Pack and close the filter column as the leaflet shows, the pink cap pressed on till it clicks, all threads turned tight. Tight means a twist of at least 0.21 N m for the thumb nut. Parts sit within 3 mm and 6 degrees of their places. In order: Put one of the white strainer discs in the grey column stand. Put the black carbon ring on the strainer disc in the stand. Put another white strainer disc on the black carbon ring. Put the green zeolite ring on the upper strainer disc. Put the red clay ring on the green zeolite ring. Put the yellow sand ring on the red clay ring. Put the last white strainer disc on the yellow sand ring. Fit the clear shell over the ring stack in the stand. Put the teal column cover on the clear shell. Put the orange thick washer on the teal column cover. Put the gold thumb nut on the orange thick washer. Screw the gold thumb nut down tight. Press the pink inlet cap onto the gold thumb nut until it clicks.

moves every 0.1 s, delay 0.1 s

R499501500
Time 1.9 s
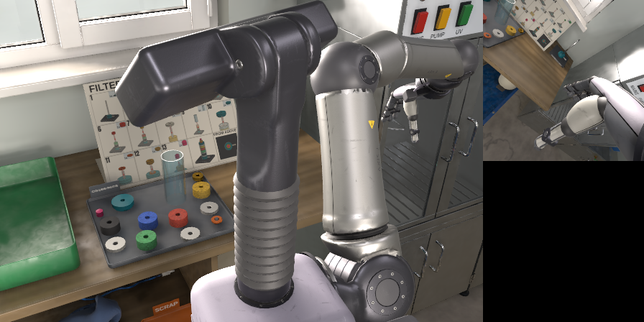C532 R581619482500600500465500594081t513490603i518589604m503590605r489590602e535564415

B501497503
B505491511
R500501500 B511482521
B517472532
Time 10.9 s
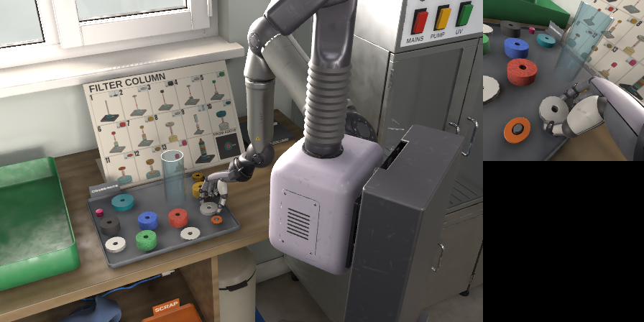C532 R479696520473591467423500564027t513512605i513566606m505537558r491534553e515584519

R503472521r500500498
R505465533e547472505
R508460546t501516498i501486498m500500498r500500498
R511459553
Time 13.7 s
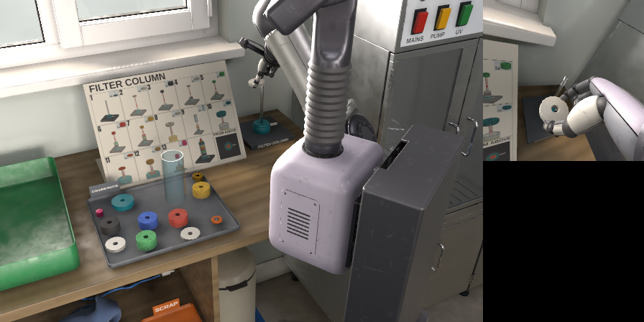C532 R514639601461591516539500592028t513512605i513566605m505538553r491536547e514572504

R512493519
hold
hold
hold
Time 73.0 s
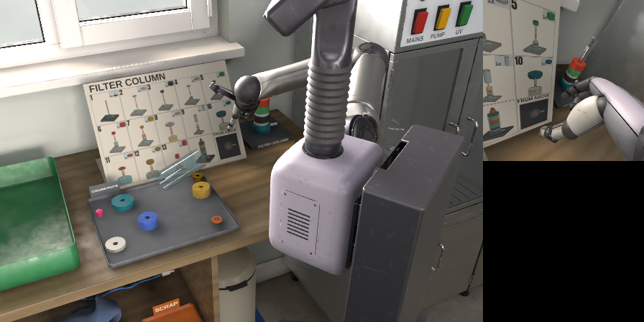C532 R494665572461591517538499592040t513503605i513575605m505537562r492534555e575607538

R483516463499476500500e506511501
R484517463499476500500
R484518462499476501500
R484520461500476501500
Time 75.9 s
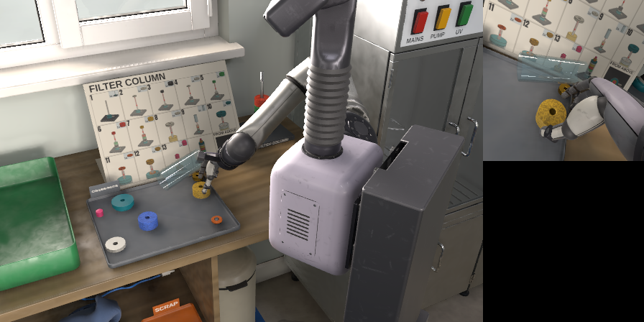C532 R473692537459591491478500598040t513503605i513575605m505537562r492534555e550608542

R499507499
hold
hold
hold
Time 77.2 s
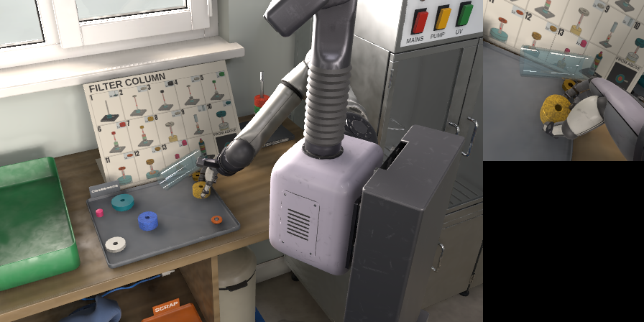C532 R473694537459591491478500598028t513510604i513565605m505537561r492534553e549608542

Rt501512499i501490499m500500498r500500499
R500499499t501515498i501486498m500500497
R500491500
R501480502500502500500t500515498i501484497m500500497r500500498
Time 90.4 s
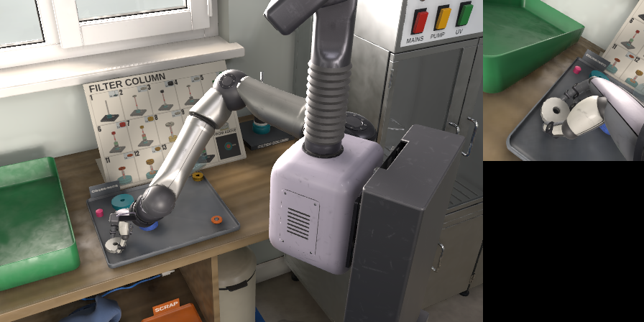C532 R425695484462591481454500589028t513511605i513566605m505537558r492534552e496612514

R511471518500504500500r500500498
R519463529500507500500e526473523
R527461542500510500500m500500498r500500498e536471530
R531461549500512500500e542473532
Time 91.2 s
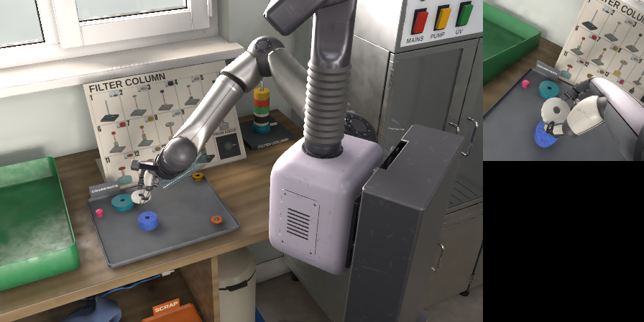C532 R444672512459590490477500597028t512511605i512566605m505538553r492535548e518596529

R536471557501518499500
R536472557501518500500t502516498r500501499
R536473557501519500500
R536474557500519500500e551500514
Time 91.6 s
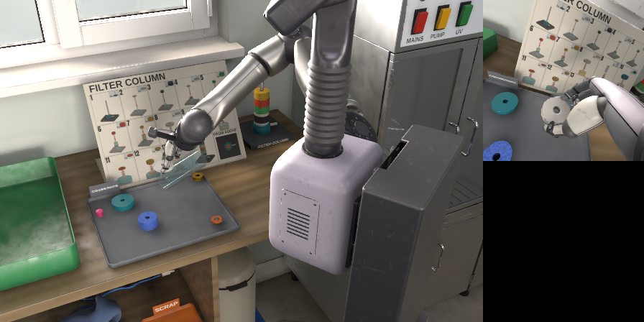C532 R454664528457590498494499600028t513511605i512566605m505538553r492536547e535592535

R536475557500519500500
R536475558500520500500
R537476558500520499500
R537476558500520499500
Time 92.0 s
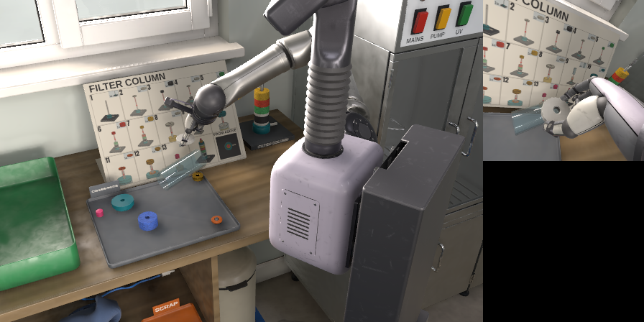C532 R467655547458590507516500599028t513511605i512566605m505538553r492536547e551594537

R537477558500520499500
R536478559501520500500
R537479559501519500500
R537480559501519500500
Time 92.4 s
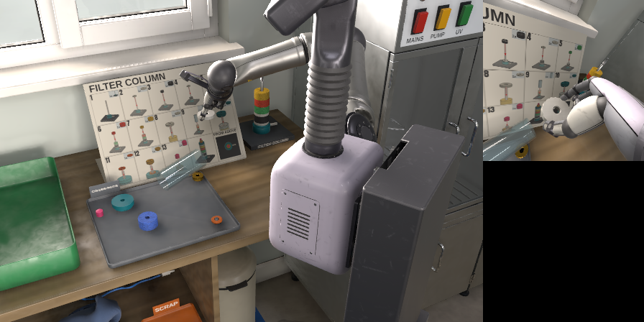C532 R480648566461591516537500593028t513511605i512566605m505538553r492536547e563596538

R537481559500518500500e520511501
R537482560500518500500e515511501
R537484561501517500500e511509501
R538485561501517499500e507507501
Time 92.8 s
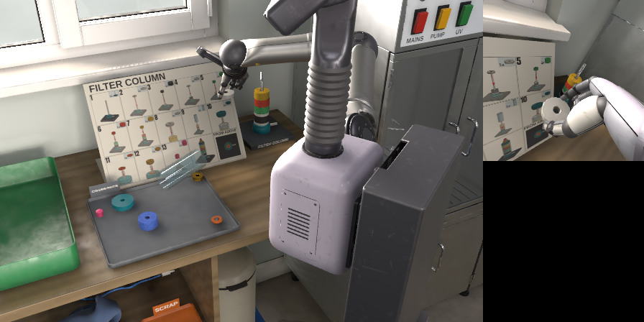C532 R494641589465591524557500582028t513511605i512566605m505538553r492536547e569600538

R538487561501516499500
R538490561501515500500
R537494561501513500500
R536499559501512500500
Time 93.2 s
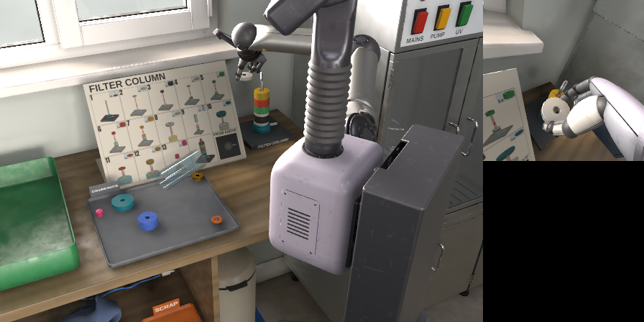C532 R506638606469591529568500573028t513511605i512566605m505538553r492536547e569601538

R531503550
R525505539
R515504524501502500500
hold
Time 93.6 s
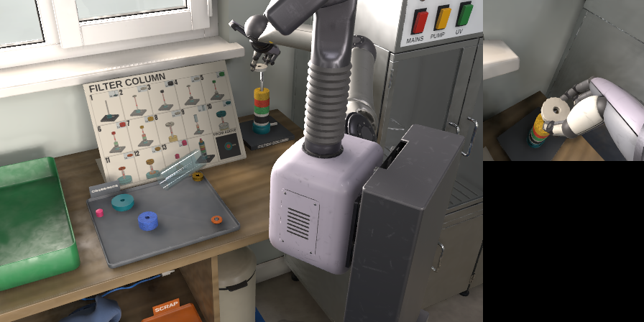C532 R515639620471591531573500568028t513511605i512566605m505538553r492536547e567602539

hold
hold
hold
Rt500515498
hold
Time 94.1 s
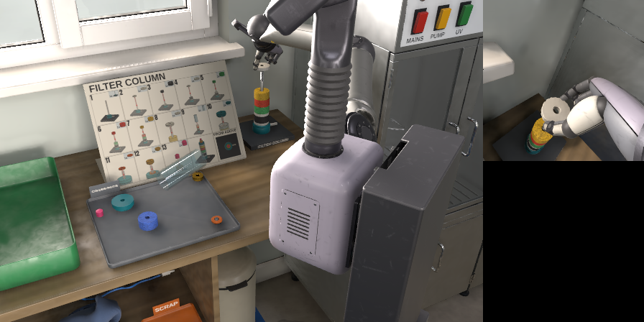C532 R516639621472590532574499568028t513511605i512566605m505538553r492536547e567602539

R499501498
hold
R499500498
hold
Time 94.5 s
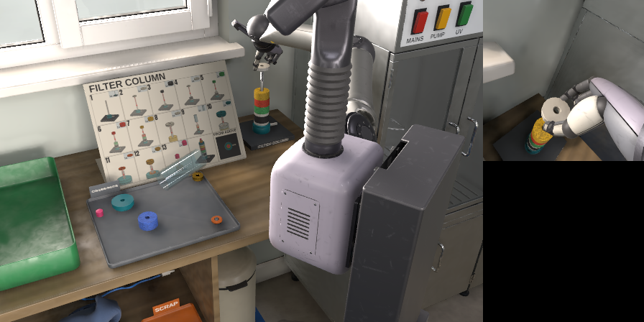C532 R516639621472590532574499568028t512511605i512566605m505538553r492536547e567602539

hold
R499505499
R499509499
R500514499
R500516499
R500523499
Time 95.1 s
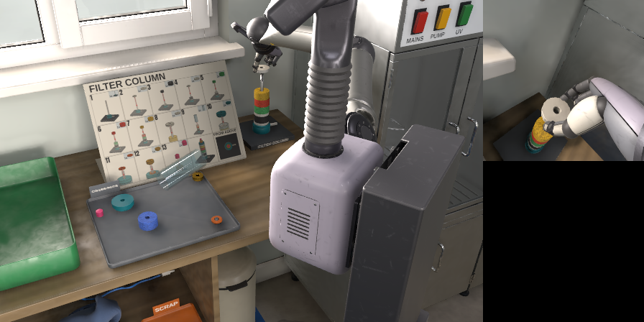C532 R515641621472590532574499568028t512511605i512566605m505538553r492536547e567603539

R500530499
R500535499
R500535499
R499528499
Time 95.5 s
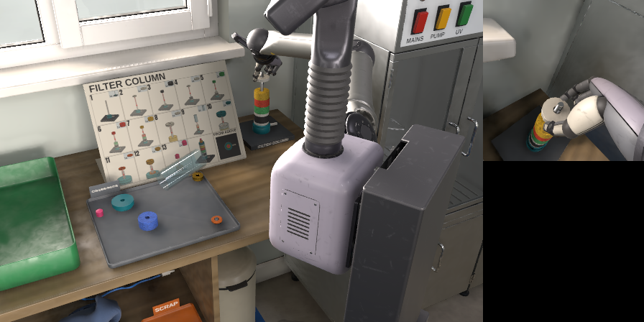C532 R516651621472590532574499568028t512511605i512566605m505538553r492536547e567606540

R499520499
R499511499
hold
hold
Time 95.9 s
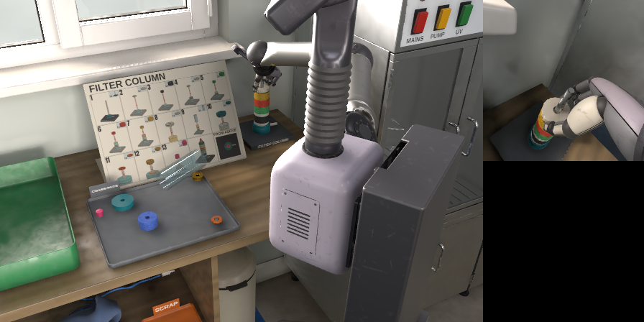C532 R516657621472590532574499568028t512512605i512566605m505538553r492536547e566607541

hold
Rt502512499i501489499
Rt500504500i500496500
Rt500499500i500501500
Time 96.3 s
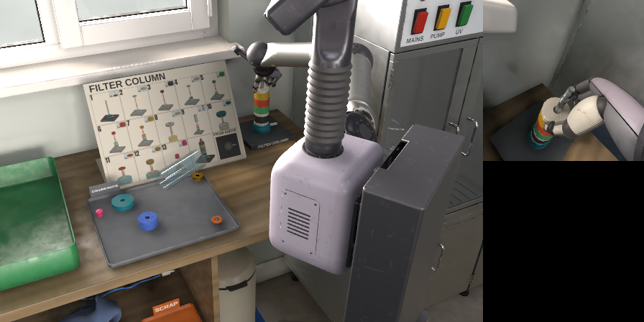C532 R516657621472590532574499568028t512512605i512567606m505538553r492536547e566607541

Rt500498500i500502500
Rt500496500i500503500
Rt500496500i500503500
Rt500494500i500506500m500499504r500499504
Rm500500505r500498506
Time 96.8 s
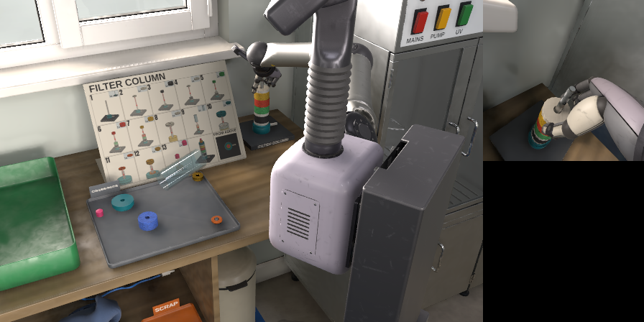C532 R515657621472590532574499568036t512506605i512572606m505538554r492535547e566607541

Rm500500505r500498507
Rm500500505
R501499498m500499504r500500503
R505493493m500499503
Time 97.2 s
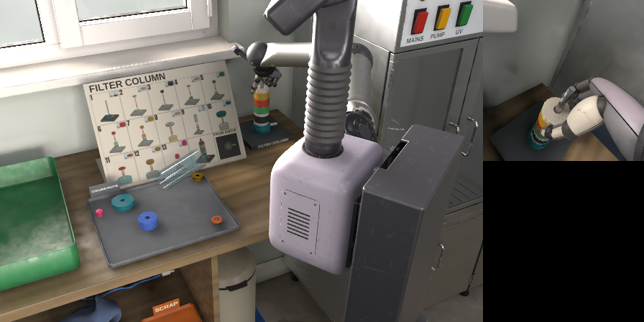C532 R515657621472590532574499568040t512503605i512575606m505537561r492533554e566607541

R509486485500498500500
R506481472500493499500m500500501
R498482461501486498500
R486488455502481497500
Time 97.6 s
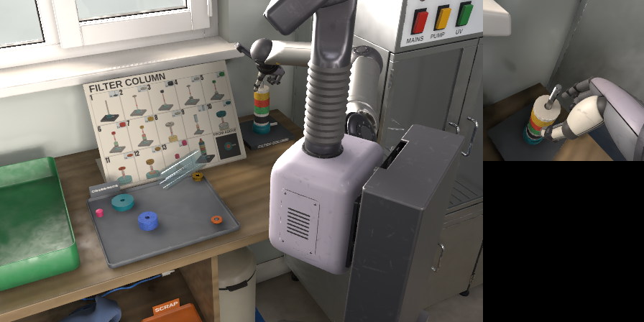C532 R517652614470591530569499572040t512503605i512575606m505536562r492534555e575610539

R478495455502478497500
R473501458502477496500
R472504462502476496500
R472506465502476496500
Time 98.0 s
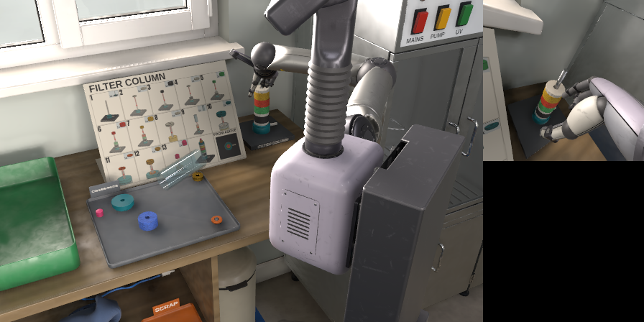C532 R509651600468591525549494587040t512503605i512575606m505537562r492534555e581616537

R473507467502476497500
R473508469502476497500
R473509470502476497500
R473509471502476497500
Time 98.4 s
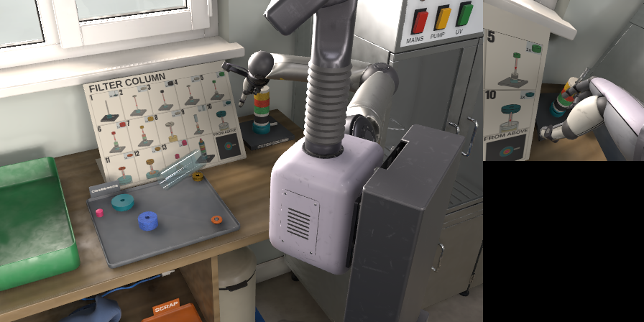C532 R500653590465592518524490597040t512503605i512575606m505537562r492534555e582618537

R474510472502476497500
R474510473502476497500e498503502
R473510473502476497500e495500502
R473511473503476497500e493496502
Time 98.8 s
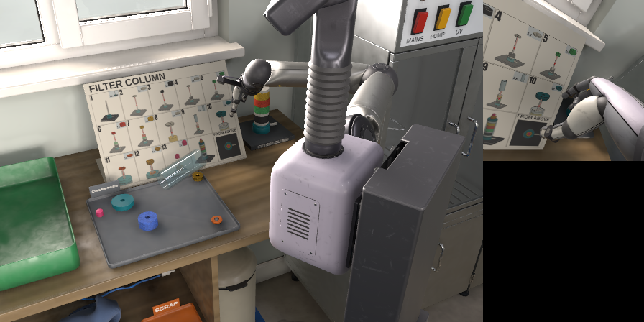C532 R490657580465593509493488599040t512503605i512575606m505537562r492534555e582619537

R472511472503476497500
R472511472502476497500
R472512472502476496500
R471513471502476496500
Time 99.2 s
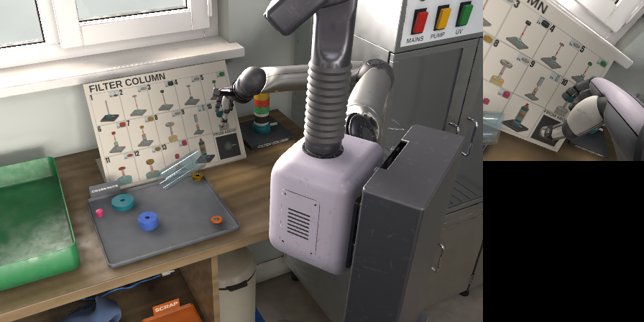C532 R482660573467594504470486594040t512503605i512575606m505537562r492534555e578615538

R470515471502476497500
R468516469502476497500
R466518468502476497500
R464521466502476497500
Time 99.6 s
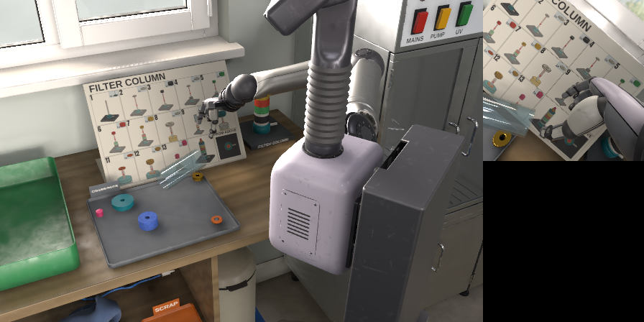C532 R470665562472596497442485580040t512503605i512575606m505537562r492534555e571608540

R463524465502478497500
R467525468501484498500
R473523474
R483516483
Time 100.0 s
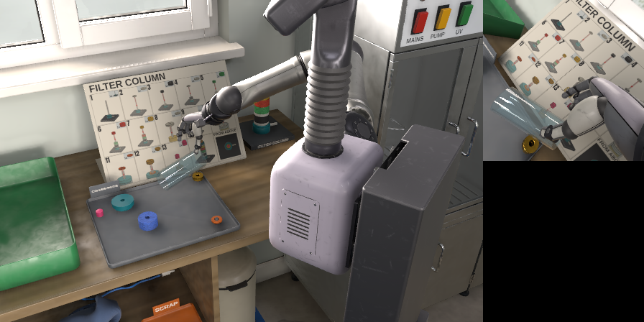C532 R460673553475597494429486569040t512503605i512575606m505537562r492534555e558604541

hold
hold
hold
hold
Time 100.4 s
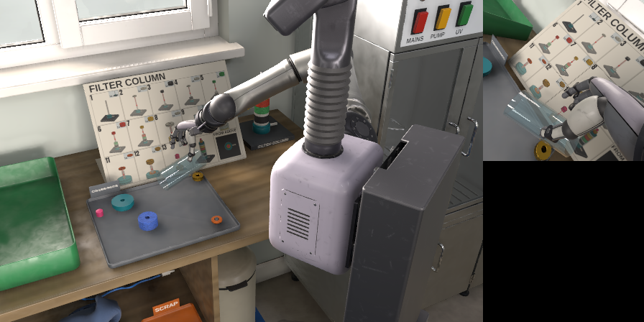C532 R458674552474596493429486569040t512503605i512575606m505537562r492534555e555604541

hold
hold
R501501500
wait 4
Ri501501500m500500501
Rt500497500i502504500m499501510r500499505
Rt500492500i503509500m498512529r499502522
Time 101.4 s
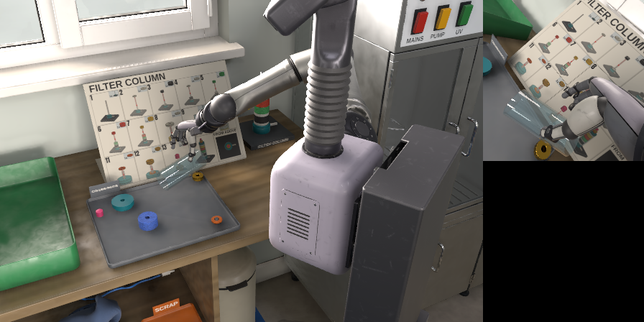C532 R459674552474596493429486569041t512503605i513577606m505536565r492533556e555604541

Rt500488499i504509500m498531539r498524543
Rt500490498i504509498m499548531r497547541
Rm500536514r499548524
Rm500522502r500534505
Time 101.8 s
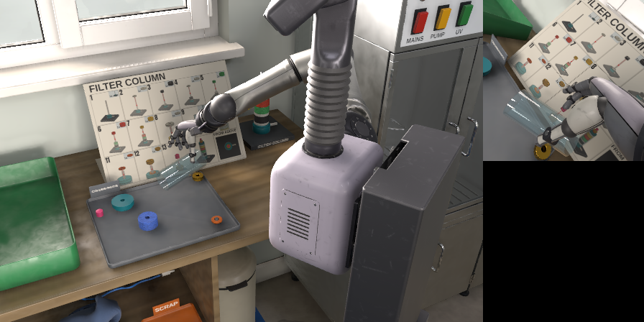C532 R459674552474596493429486569075t512492604i517586605m503573605r489564602e555604541

Rm500511499r500517498
Rr500509498
Rm500504500r500504499
hold
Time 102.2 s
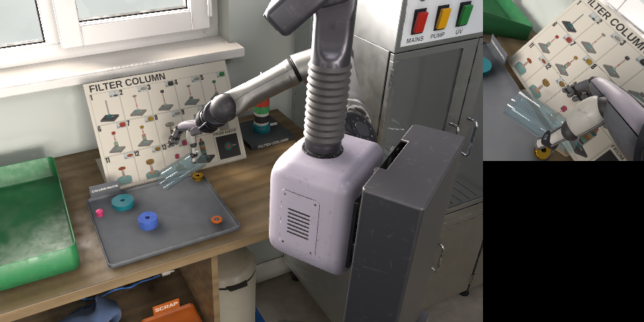C532 R459674552474596493429486569081t512490603i518586605m503590605r490590602e555604541

hold
R498509499t500509502i500497500m500495500r500494500
R496517498i500497500
R494524497i500498500m500495500r500495500
R493527497i500501499m500495500r500495500
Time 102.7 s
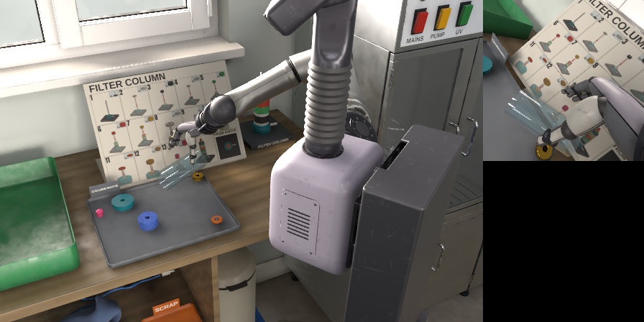C532 R458677552475596493429486569073t512497605i517580607m503585605r490585602e553606542

R493526497i500503498m500495500
R494525497t500499500i500505498m501500500
R495521498t500504500m500500501
R496517498t501500500m500499500
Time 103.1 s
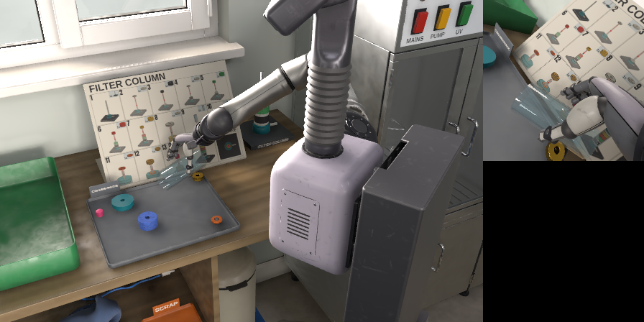C532 R455686551475596493429486569070t512499605i517580607m504582605r490581602e548609543

R497511499i500503499
Rt500498500
R499502499
hold
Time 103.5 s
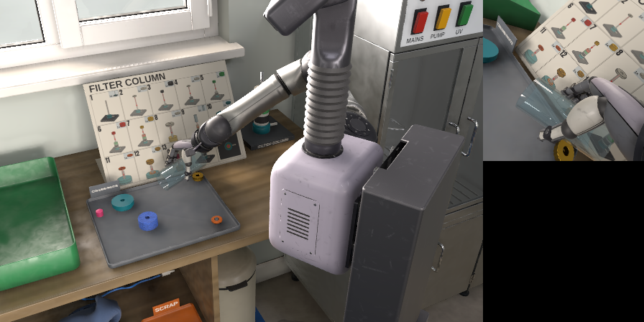C532 R455689551474596493429486569069t513498605i517579607m503580605r490581602e547611543

hold
Rt500509500i501507498m500491500r500495500
Rt500502500i501506498m500499500r500498500
Rt500507501i500502500m500498500r500498500
Rt500502500i500498499m500495500r500495500
